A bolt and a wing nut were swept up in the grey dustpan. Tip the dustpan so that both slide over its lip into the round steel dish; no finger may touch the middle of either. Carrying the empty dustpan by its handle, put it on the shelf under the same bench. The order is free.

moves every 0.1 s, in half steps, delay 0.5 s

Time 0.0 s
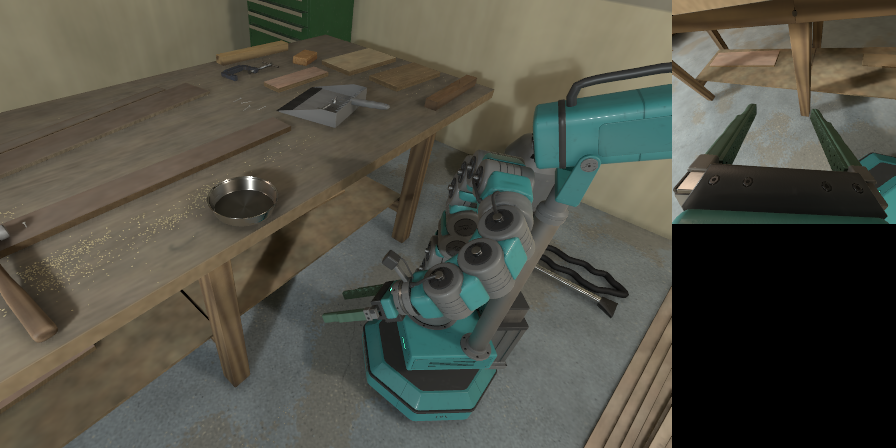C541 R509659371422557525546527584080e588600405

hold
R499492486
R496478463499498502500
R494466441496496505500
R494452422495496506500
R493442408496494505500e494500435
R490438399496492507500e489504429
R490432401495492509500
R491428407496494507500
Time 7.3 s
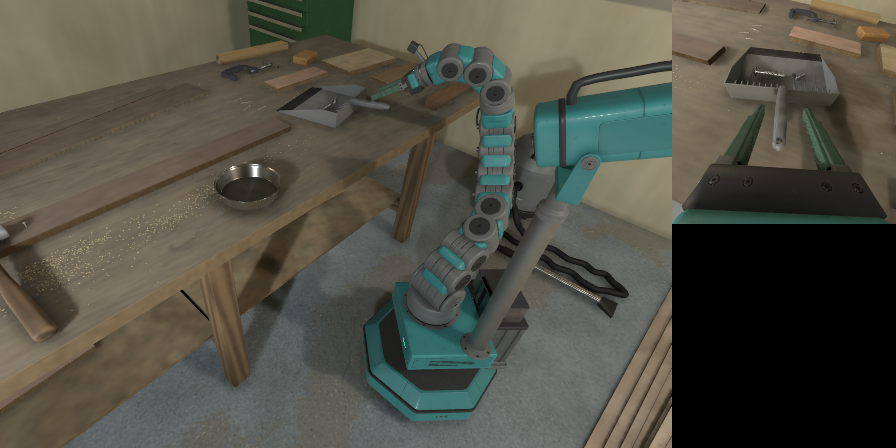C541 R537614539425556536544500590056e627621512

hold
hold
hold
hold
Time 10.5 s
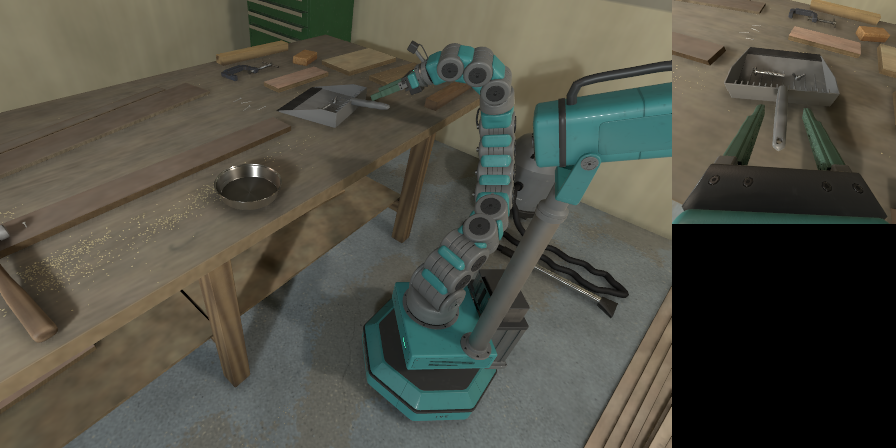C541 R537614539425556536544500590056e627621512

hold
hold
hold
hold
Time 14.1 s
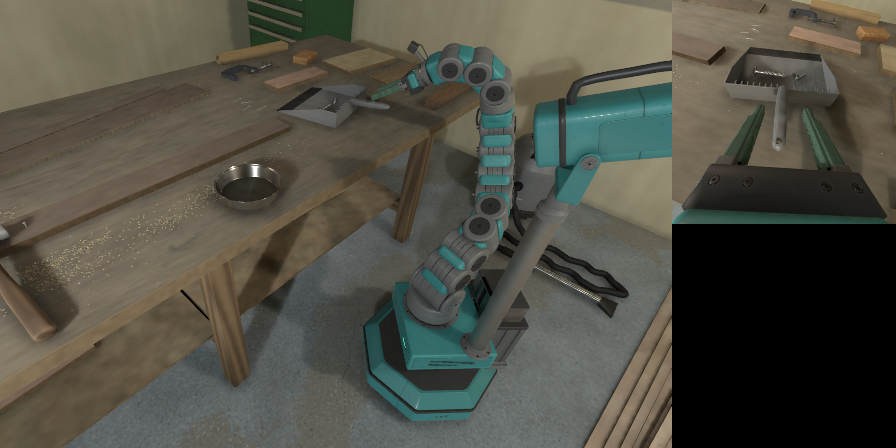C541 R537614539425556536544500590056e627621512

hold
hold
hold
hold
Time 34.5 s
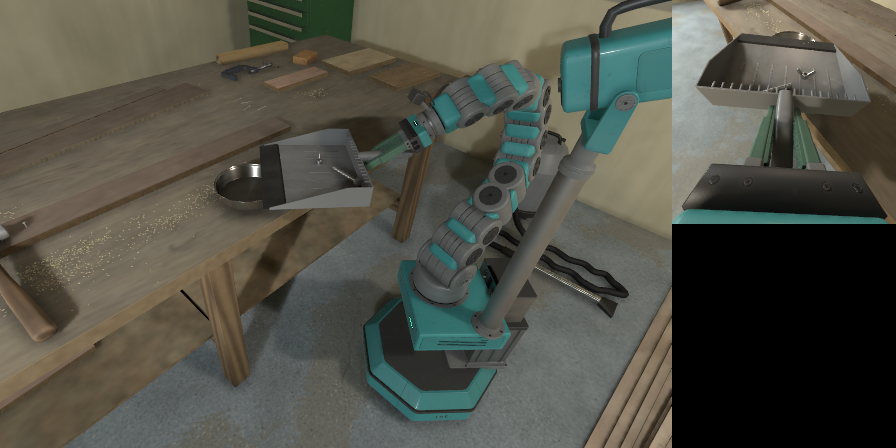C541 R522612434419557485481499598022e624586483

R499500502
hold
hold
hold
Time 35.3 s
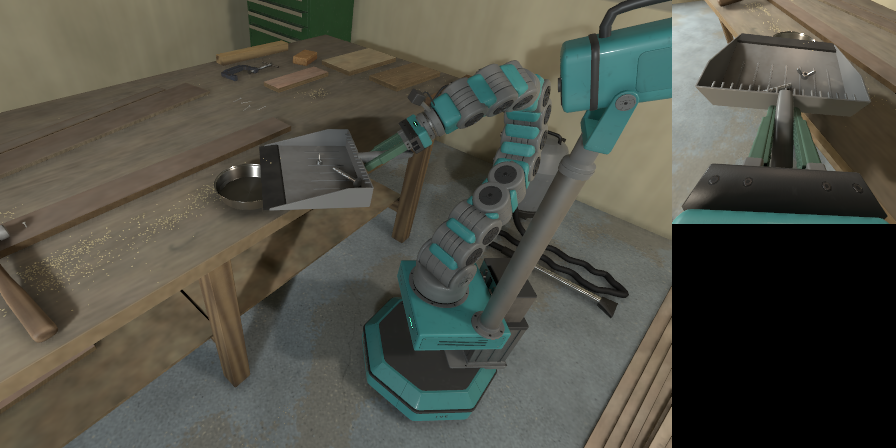C541 R522613434419557485481499598022e624586483

hold
hold
hold
hold
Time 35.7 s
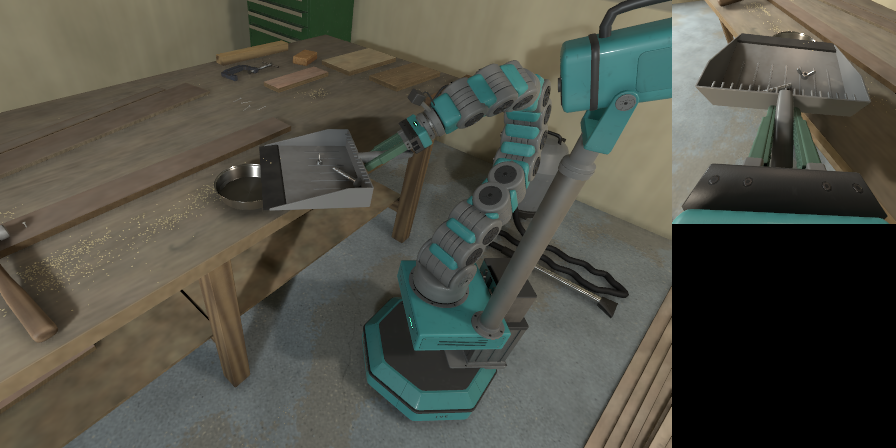C541 R522613434419557485481499598022e624586483

hold
hold
hold
hold
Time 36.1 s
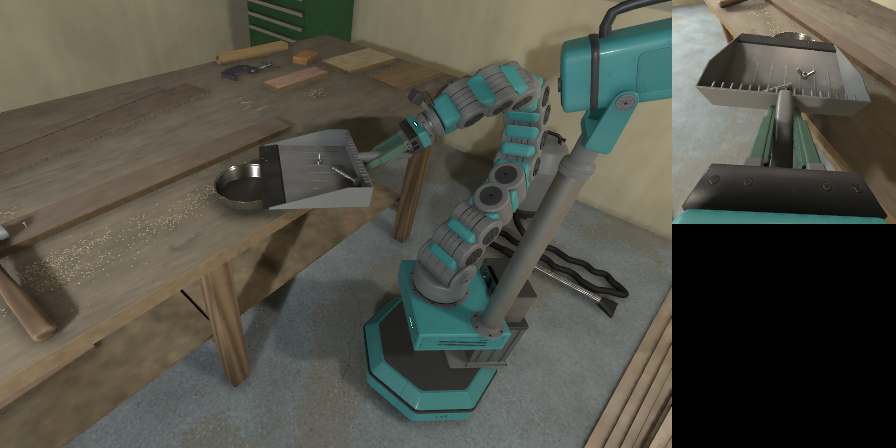C541 R522613434419557485481500598022e624586484

hold
hold
hold
hold
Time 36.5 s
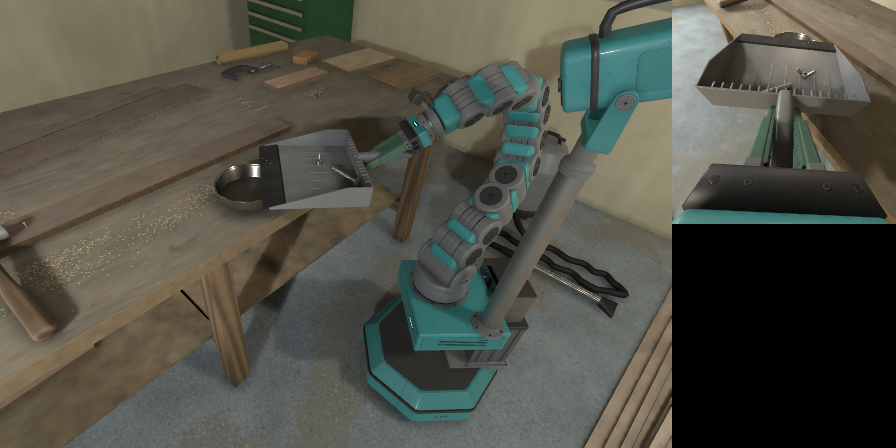C541 R522613434419557485481500598022e624586484

hold
hold
hold
hold
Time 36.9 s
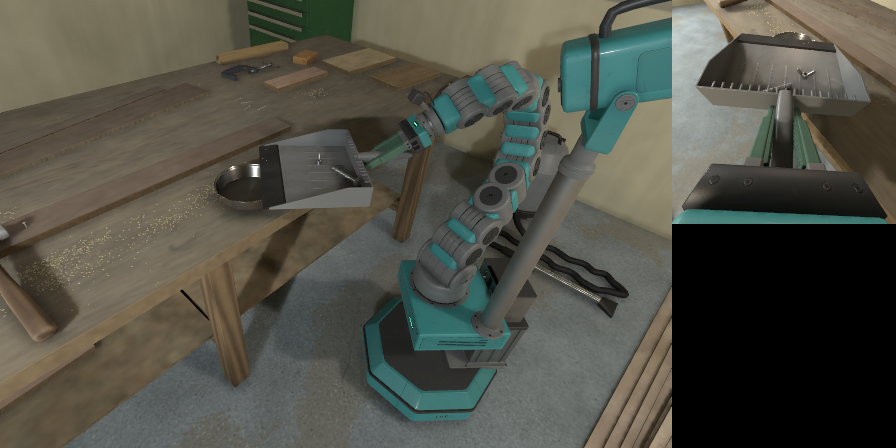C541 R522613434419557485481500598022e624586484

hold
hold
hold
hold
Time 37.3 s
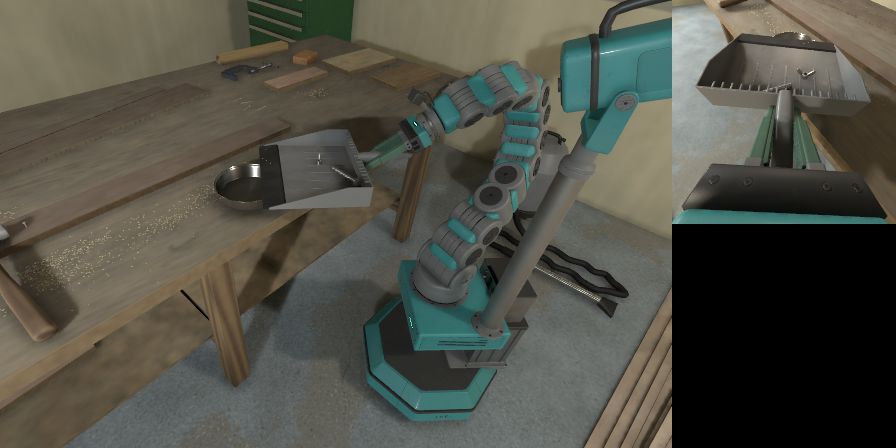C541 R522613434419557485481500598022e624586484

hold
hold
hold
hold
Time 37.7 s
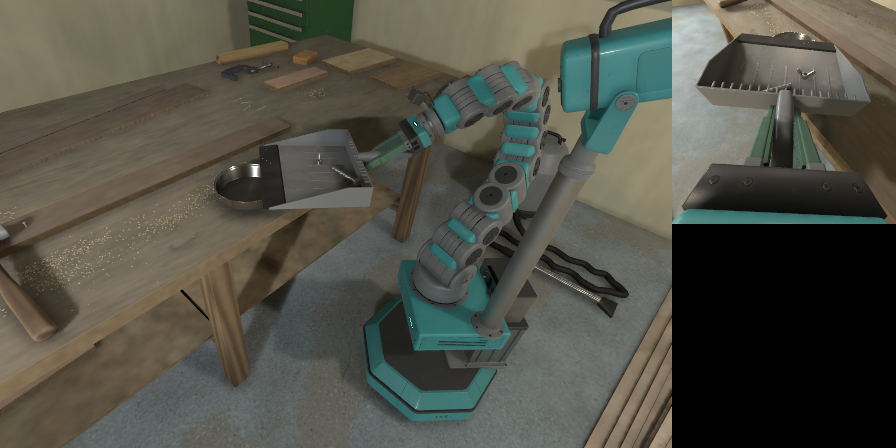C541 R522613434419557485481500598022e624586484

hold
hold
hold
hold
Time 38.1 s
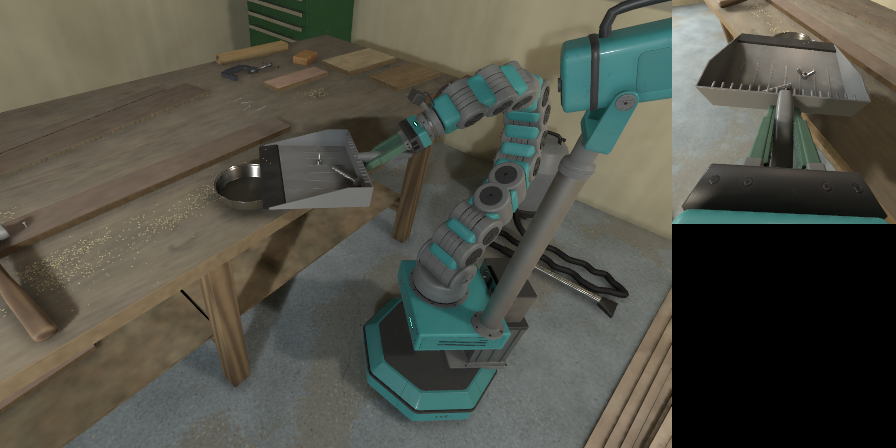C541 R522613434419557485481500598022e624586484

hold
hold
hold
hold
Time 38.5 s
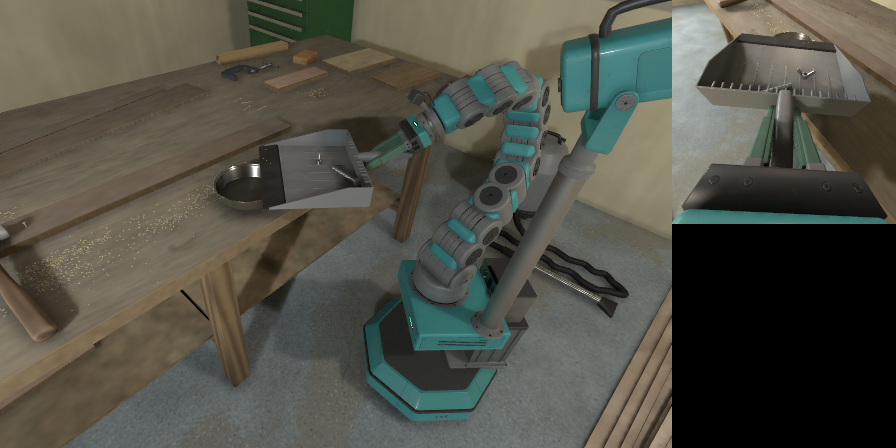C541 R522613434419557485481500598022e624586484

hold
hold
hold
hold
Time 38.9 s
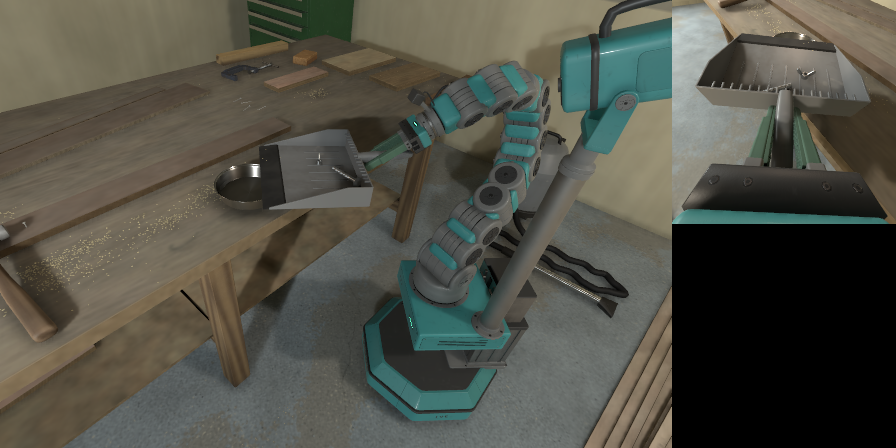C541 R522613434419557485481500598022e624586484

hold
hold
hold
hold
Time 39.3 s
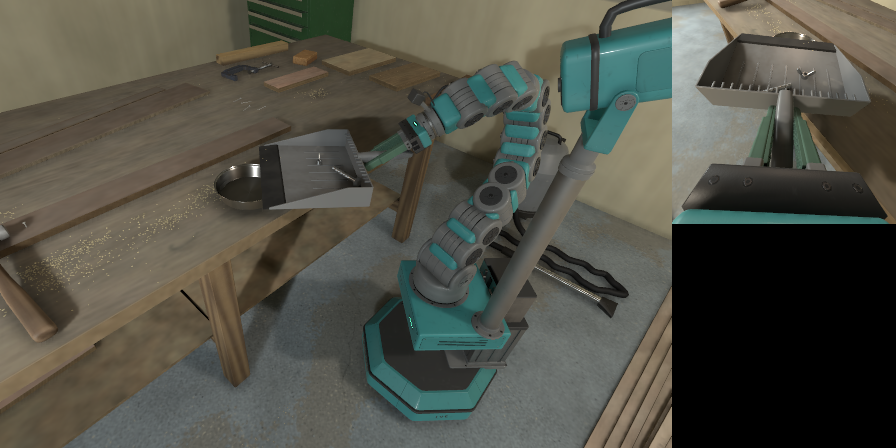C541 R522613434419557485481500598022e624586484

hold
hold
hold
hold
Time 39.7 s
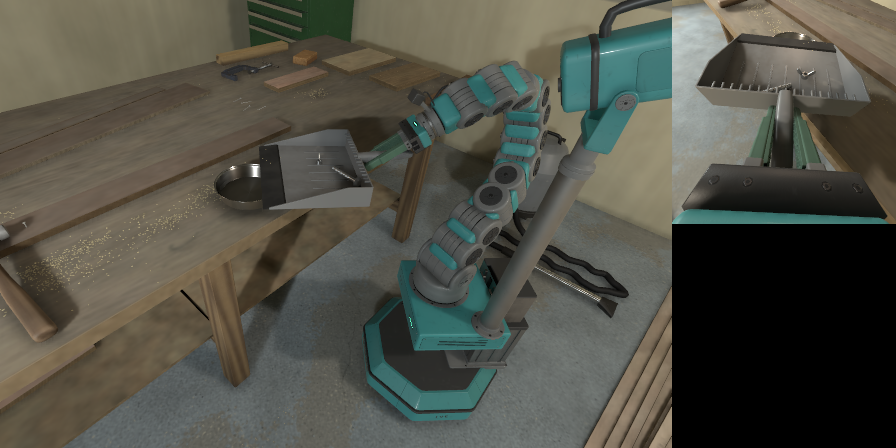C541 R522613434419557485481500598022e624586484

R500490500501500493500
R501480498501500486500
R498478496503500487500
R495482496502500488500
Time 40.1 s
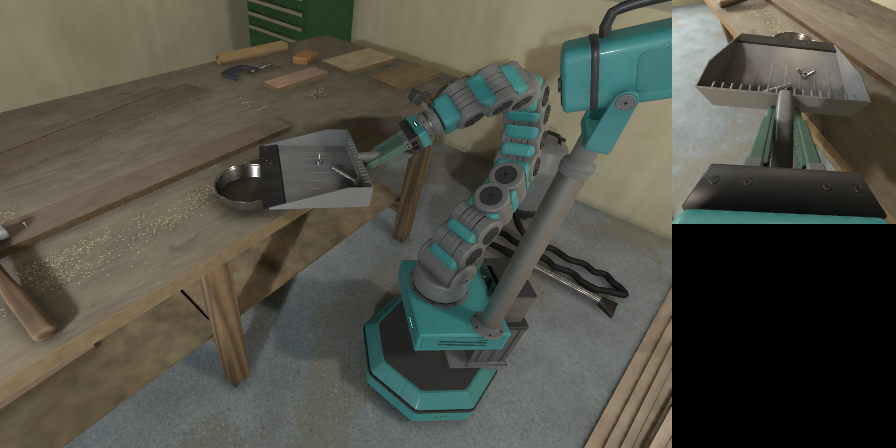C541 R522613434419557485481500598022e624586484

R493482499502500488500
R493478499502500491500
R493482496502500494500
R493480496501500496500
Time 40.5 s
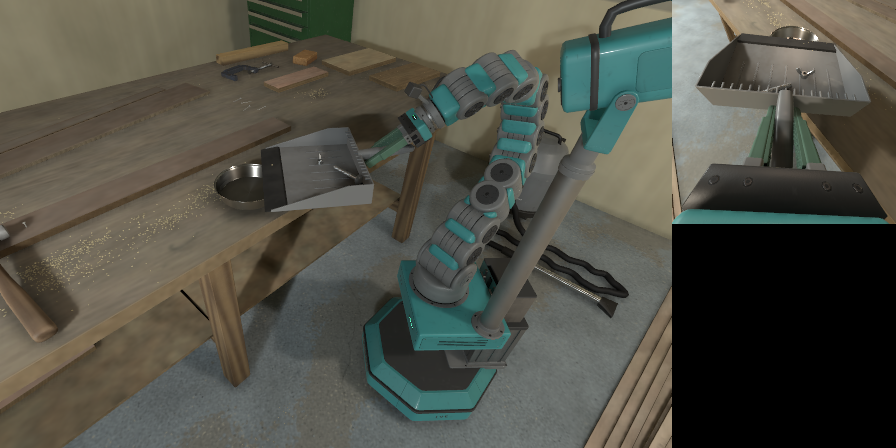C541 R523610434424563485481501598022e621582483

R493480499501500493500
R494482501501500493500
R491478498501500493500
R490476497502500491500
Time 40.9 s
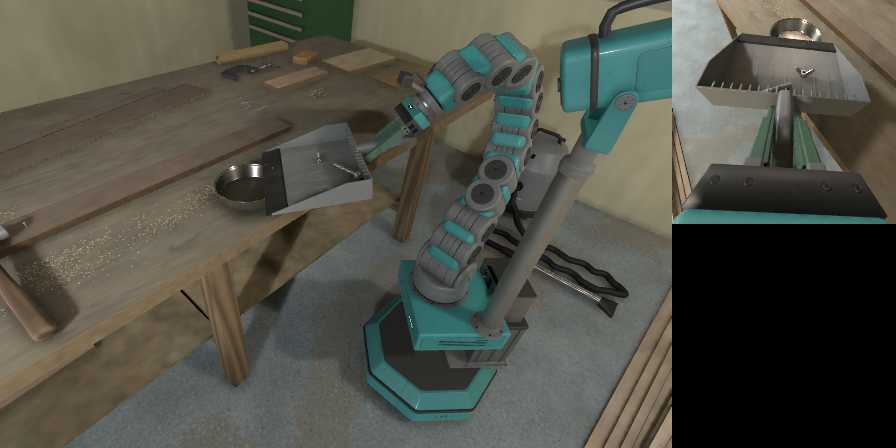C541 R522606434431571487482500598022e613575480

R487472497502500488500
R486468499502500488500
R483470499505500488500
R484470497505500488500
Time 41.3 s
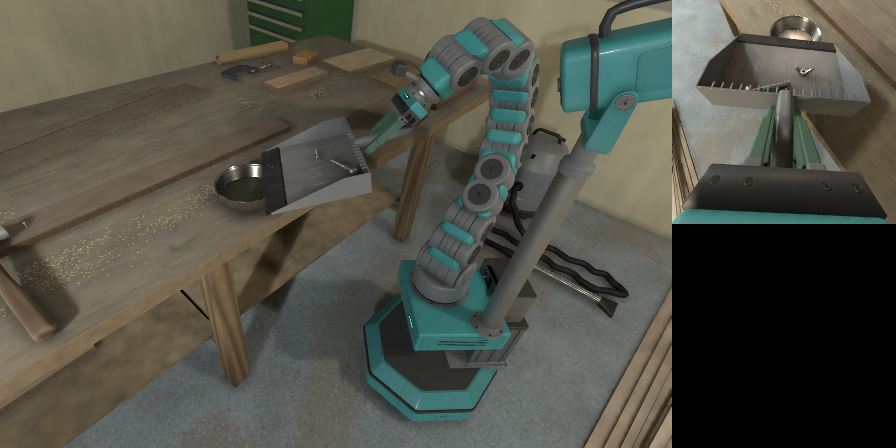C541 R521602433437576488482501598022e608571478

R484472497503500490500
R486476499502500491500
R488482498501500493500
R491484498499500494500e482484472
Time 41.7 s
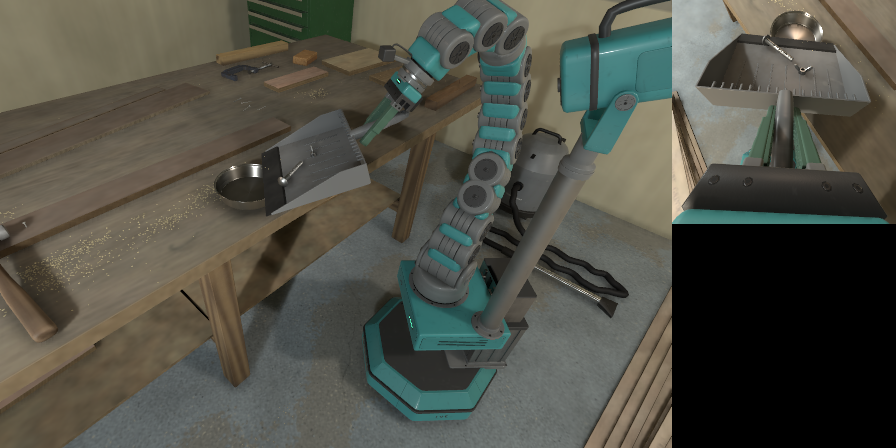C541 R518596433446584490481500598022e598565472

R494488501501500496500e498486465
R494492501e506486461
Re505494475
R499498502
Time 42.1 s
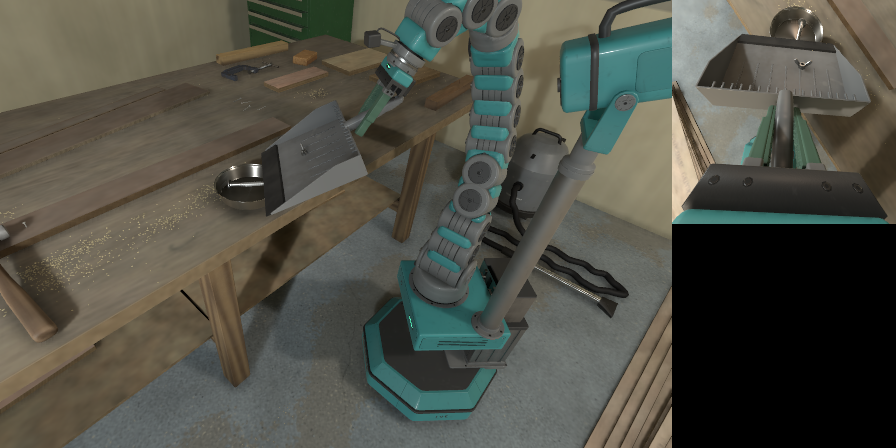C541 R516591432453588491481500598022e591561467

hold
hold
R502498501500500500500
hold
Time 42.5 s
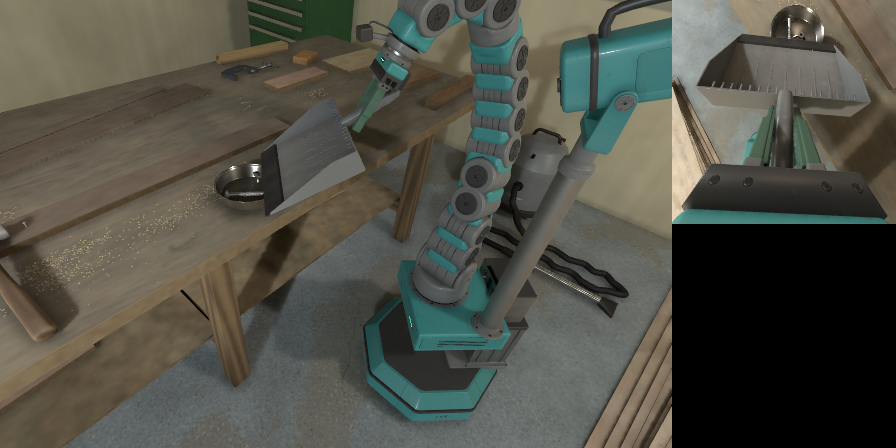C541 R514589432457590492481500598022e590558459

R499498502
hold
hold
hold
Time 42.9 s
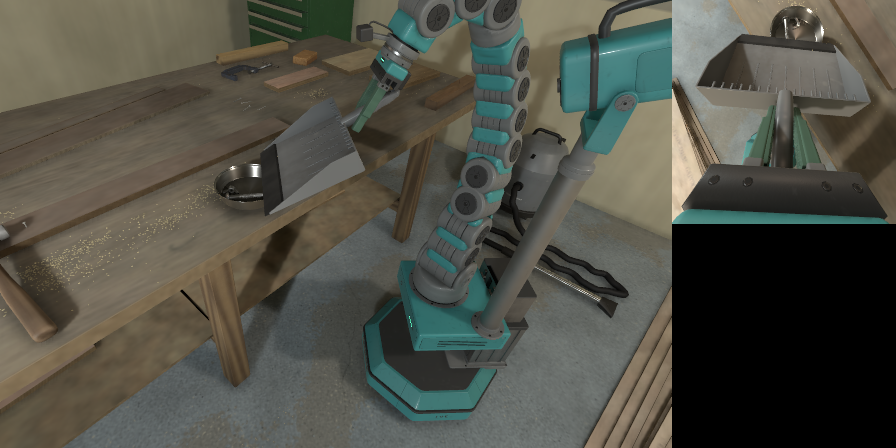C541 R514589432456590491481500598022e590558459

hold
hold
hold
hold
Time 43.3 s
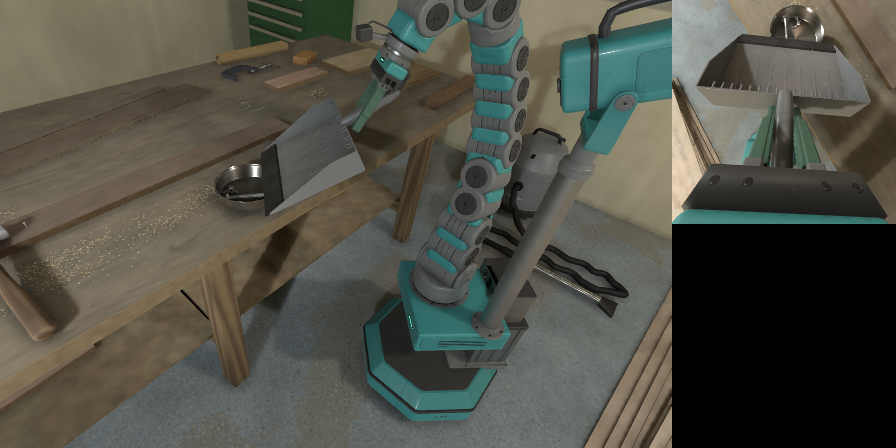C541 R514589432457590492481500598022e589558459

hold
hold
hold
hold
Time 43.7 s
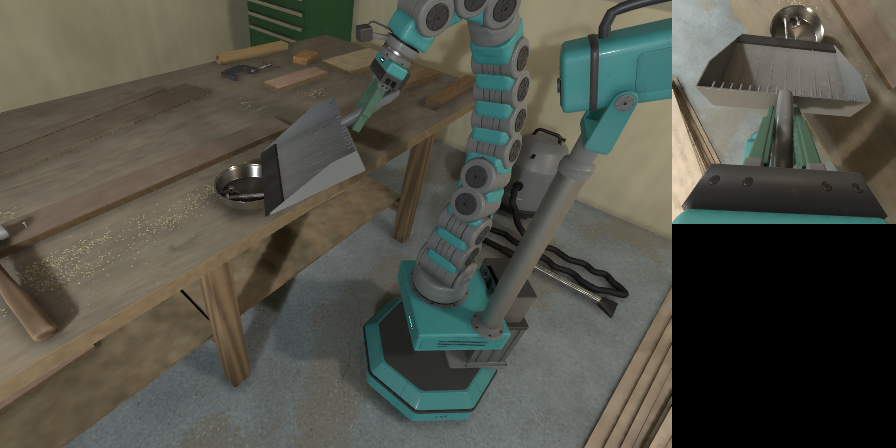C541 R514589432457590492481500598022e589558459

hold
hold
hold
hold
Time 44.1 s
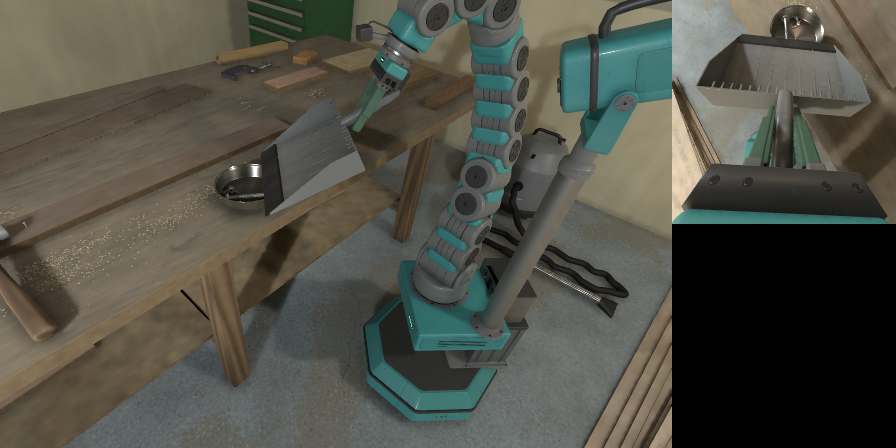C541 R514589432457590492481500598022e589558459

hold
hold
hold
hold
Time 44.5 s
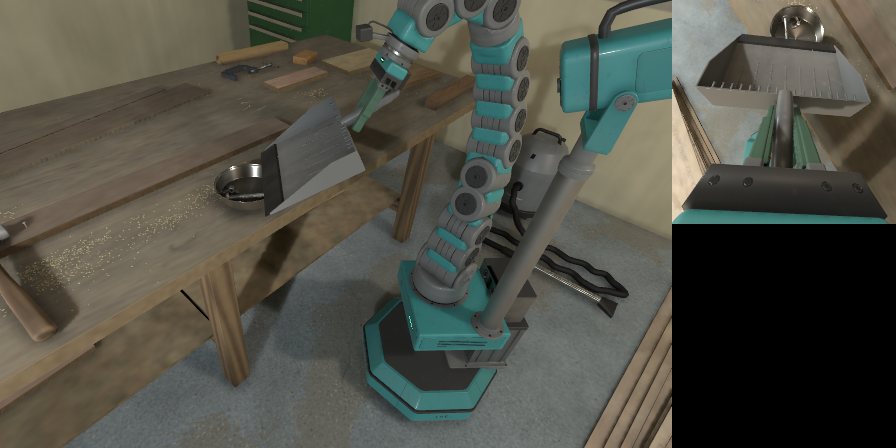C541 R514589432457590492481500598022e589558459

hold
hold
hold
hold
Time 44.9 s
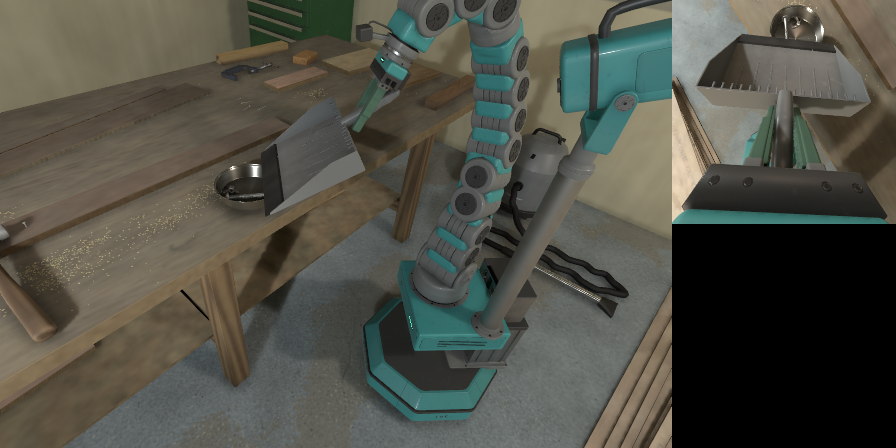C541 R514589432457590492481500598022e589558459

hold
hold
hold
hold
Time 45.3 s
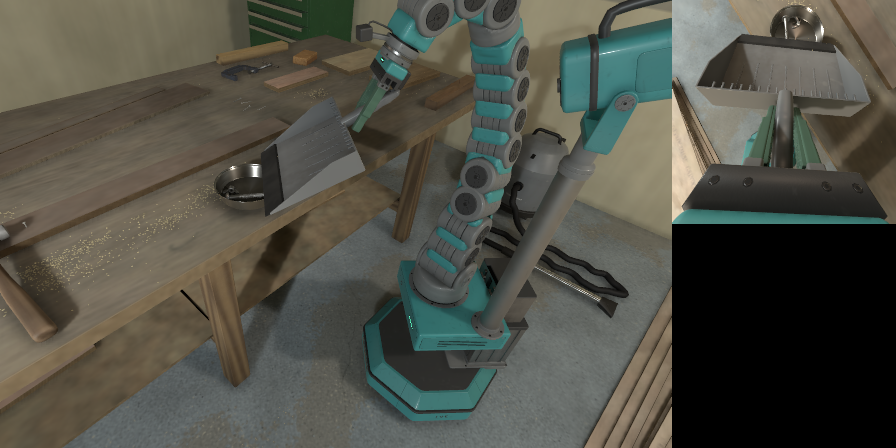C541 R514589432457590492481500598022e589558459

hold
hold
hold
hold
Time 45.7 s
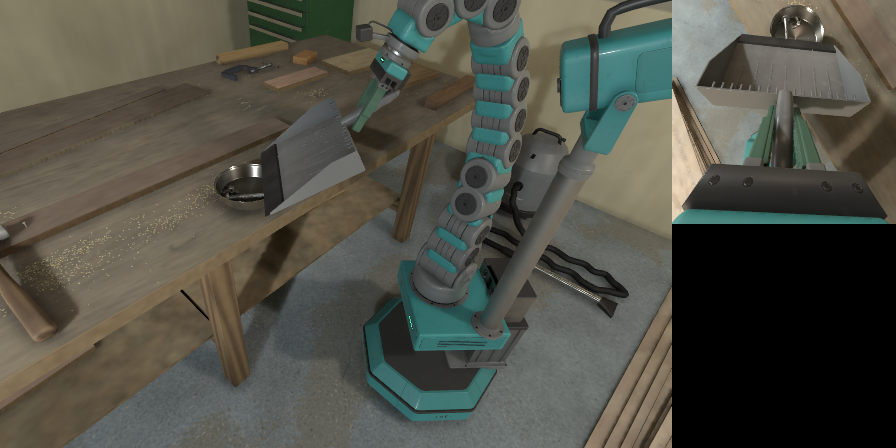C541 R514589432457590492481500598022e589558459

hold
hold
hold
hold
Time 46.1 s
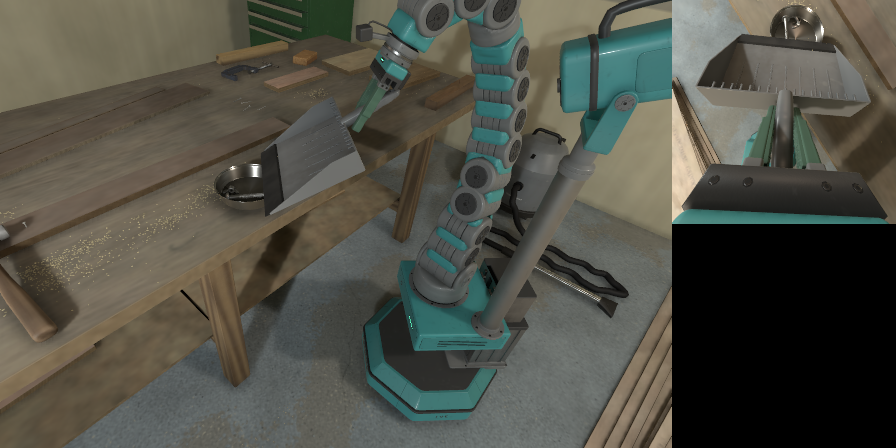C541 R514589432457590492481500598022e589558459

hold
hold
hold
hold
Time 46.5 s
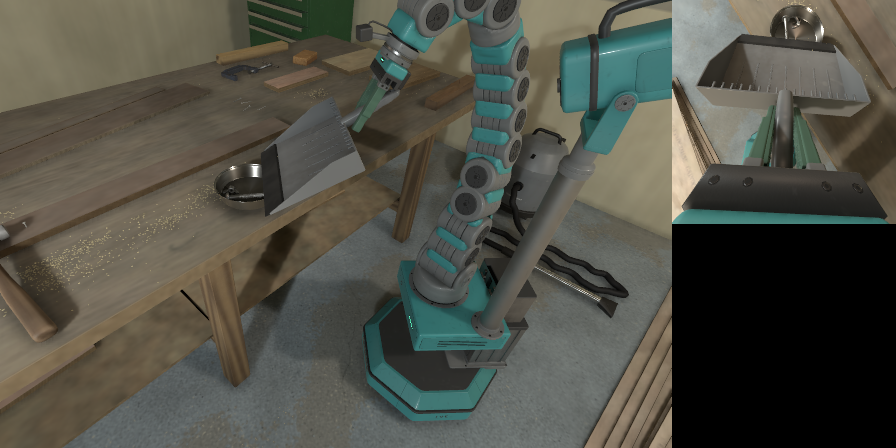C541 R514589432457590492481500598022e589558459

hold
hold
R494502482497498503500
R487506459496496507500
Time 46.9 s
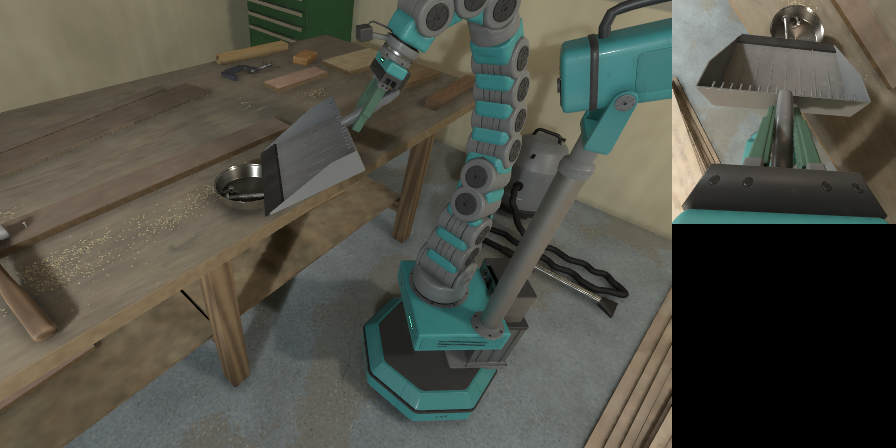C541 R514589432457590492481500598022e589558459

R481508432494494511500
R476510413491492514500
R476512403489492514500
R481514401487490513500
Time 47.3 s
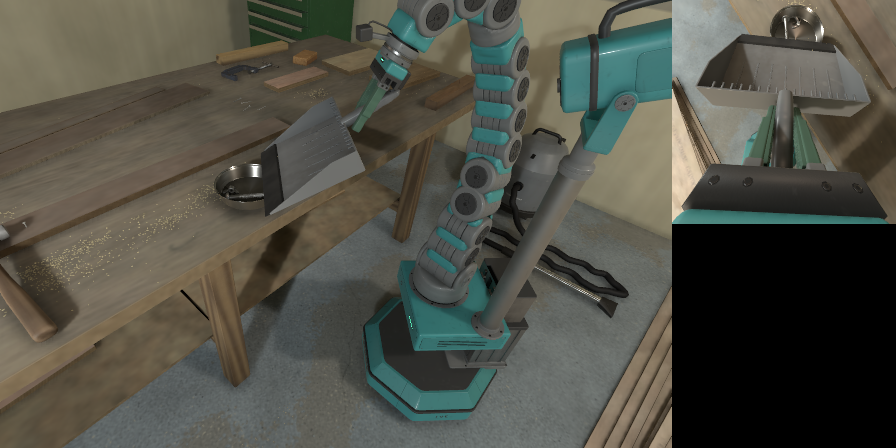C541 R514589430456589491481501598022e589558459

R485512399485488511500
R487512399487488510500
R490512399488488508500
R493514398486488507500
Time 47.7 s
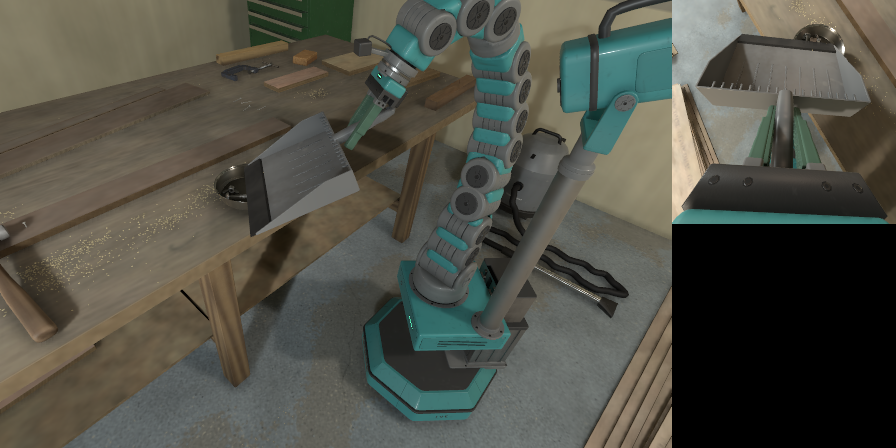C541 R509592412450585484476504597022e589559454

R495516400486490507500
R497520407489490504500
R497516425492492504500
R496510448495496503500
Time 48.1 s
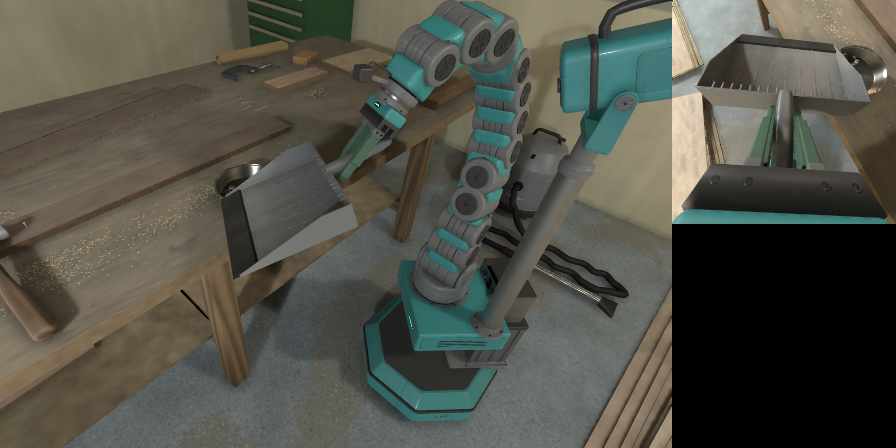C541 R506596390447580472467510594022e586560448

R498502475
R499500494497498503500
hold
R500496503
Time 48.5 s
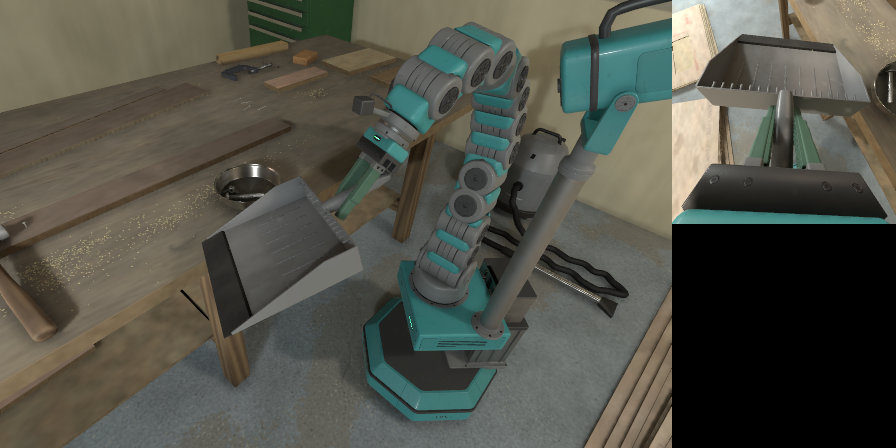C541 R505601370447576463460516590022e583561440

hold
hold
hold
R502496501
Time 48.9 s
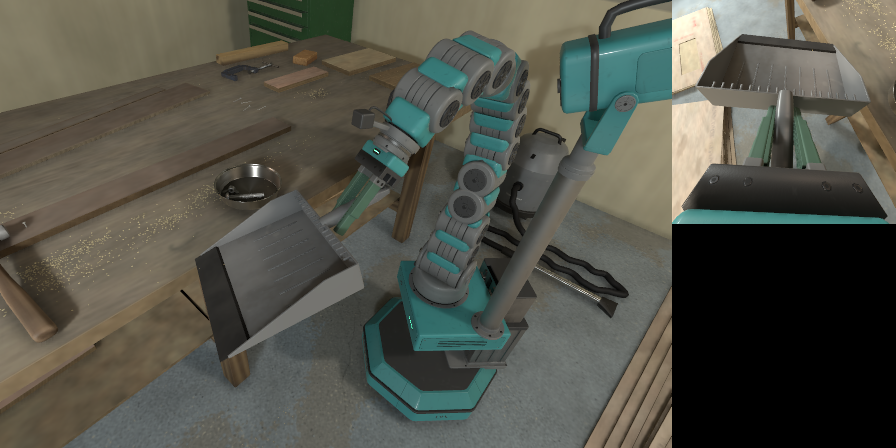C541 R505601366447575461458517589022e582562438

hold
hold
hold
R496510483497500500500
R493524461e494504466
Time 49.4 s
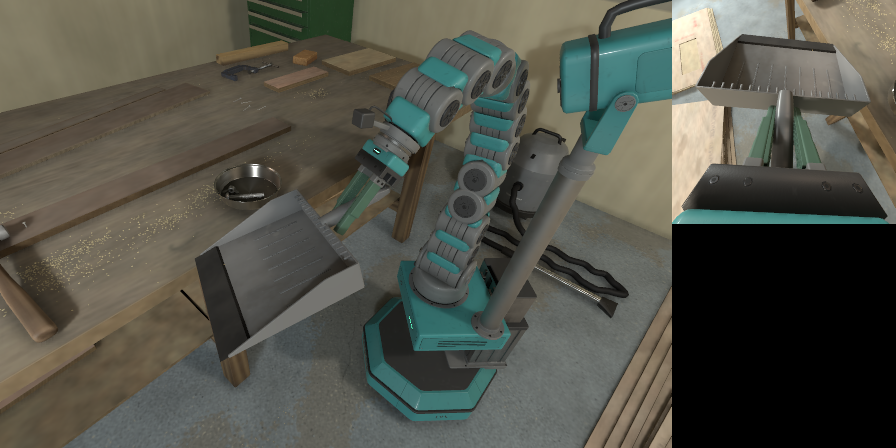C541 R505601366447575461458517589022e582562438

R487540443e491508448
R482550436e486512442
R476566438499504502500
R469574443500508500500
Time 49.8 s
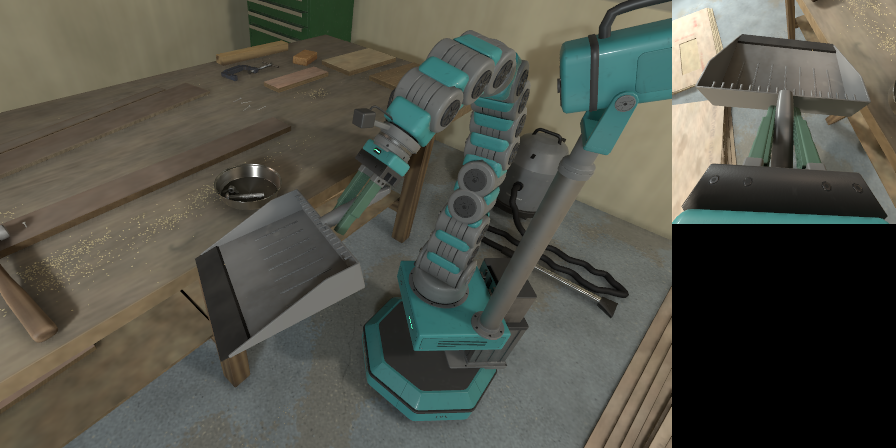C541 R505602365447575461458517589022e582562437

R463582454504510498500
R457584464508512499500
R451590478508514499500
R443590487508516499500
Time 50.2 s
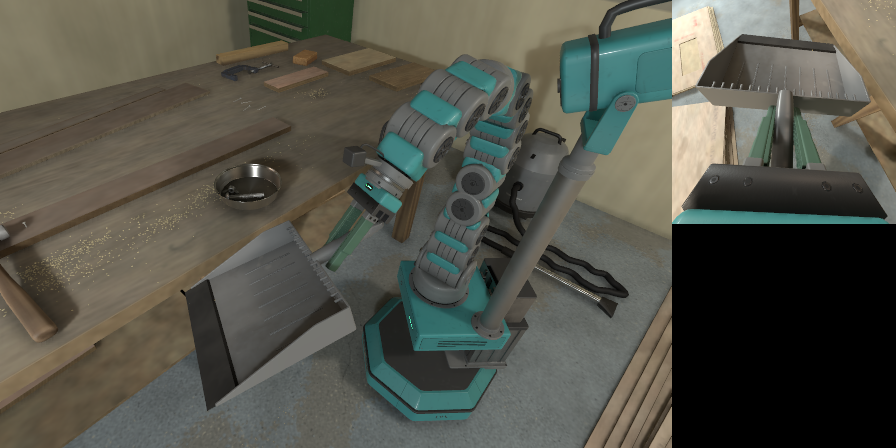C541 R502612353447575461459517589022e580563428

R439586496510518500500
R435584501513518500500
R431580508511516499500
R427580510510516500500
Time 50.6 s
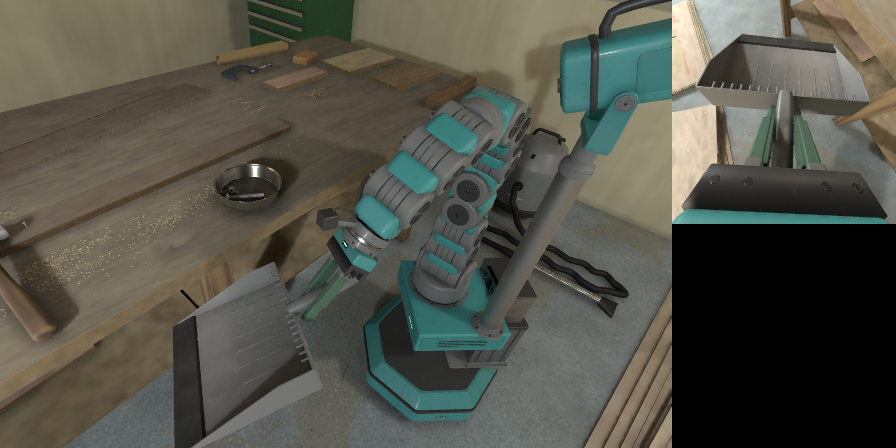C541 R491634342445578471468513594022e572570407

R425574513510516500500
R423572515510516500500
R421568518509516502500
R421568520509516502500
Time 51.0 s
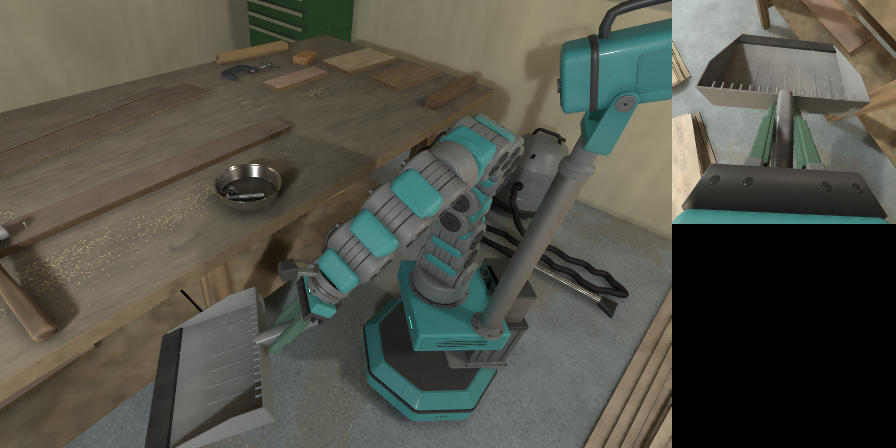C541 R479650341443581484480506598022e564577395

R421568520507516501500
R420566522507514501500
R420566528506514502500
R423566530505516504500
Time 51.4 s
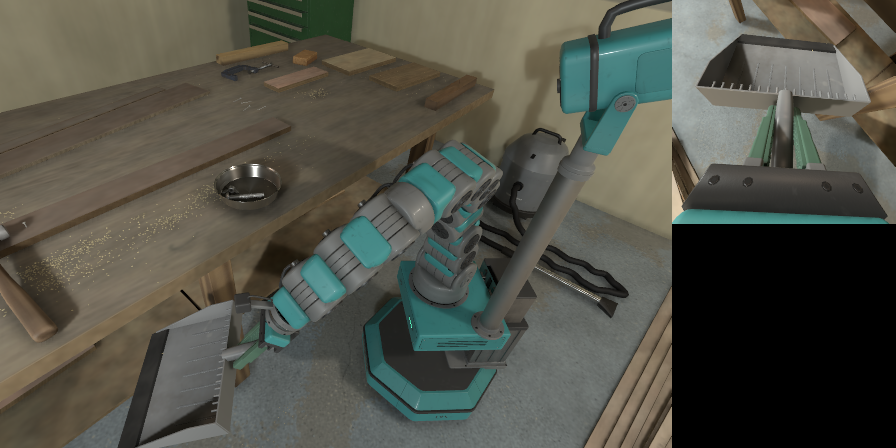C541 R459670344443582499494497600022e545590380

R423566530503516503500
R425566534503516503500
R426568540502516504500
R429568542502516504500
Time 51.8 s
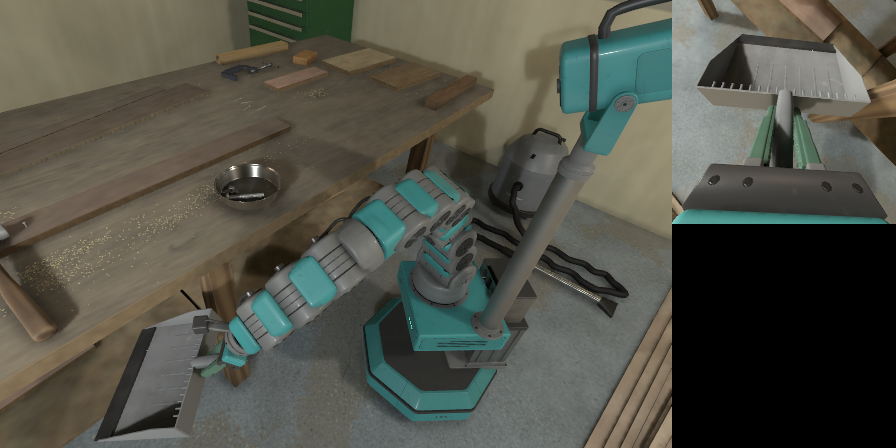C541 R444684348445583509504491600022e532600374

R431568546503516505500
R434566549502516507500
R437568554501518508500
R437568557500518510500
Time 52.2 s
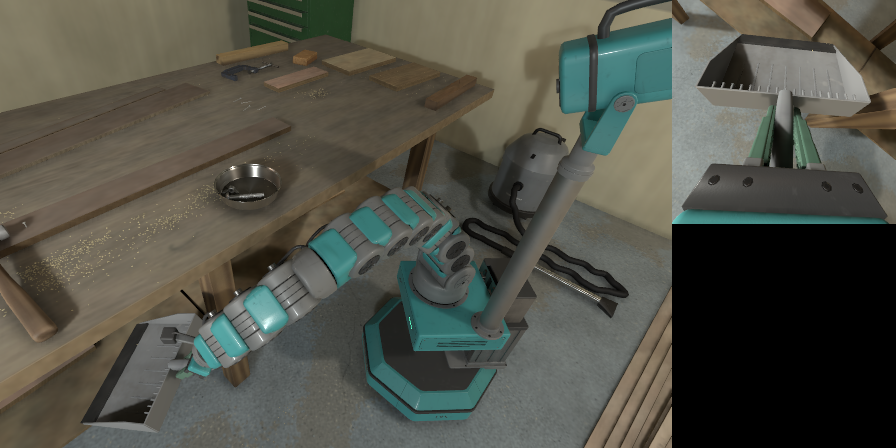C541 R427699355446582519517489598022e514615372

R439566558500518510500
R442568564501518511500
R445562566500518513500
R447564570499516514500
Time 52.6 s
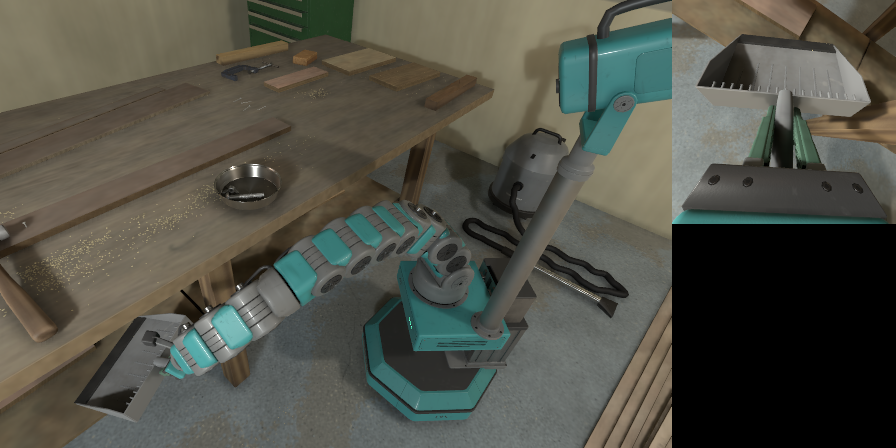C541 R410718366447580528531488594022e496635375

R449560575500516516500
R454560578503516515500
R454552581502514517500
R454552584502510517500
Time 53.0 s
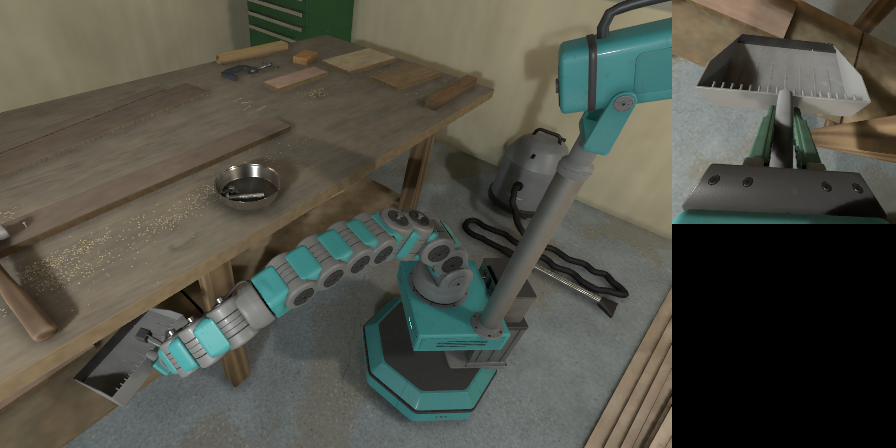C541 R397734379446577535545490589022e484652380

R457548589504510517500
R460546589504508514500
R464544582503506513500
R469538573503504513500
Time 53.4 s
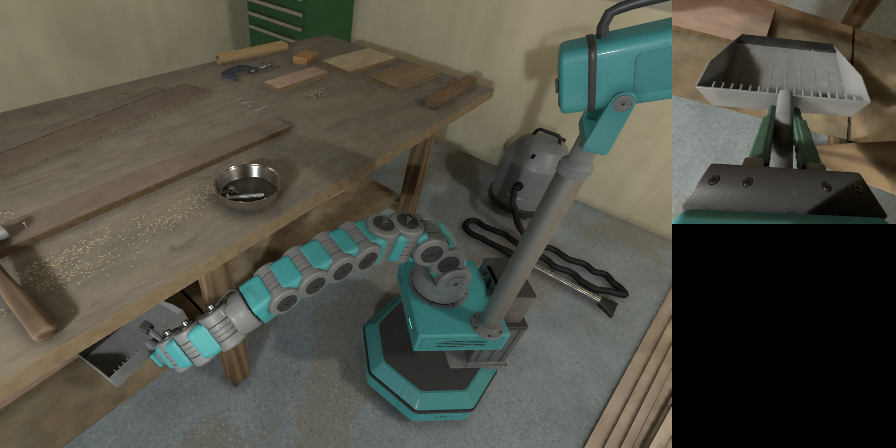C541 R388746394443572541554495584022e478664386

R480538553505502509500
R484534539505502507500
R486528520
R494528511500500503500
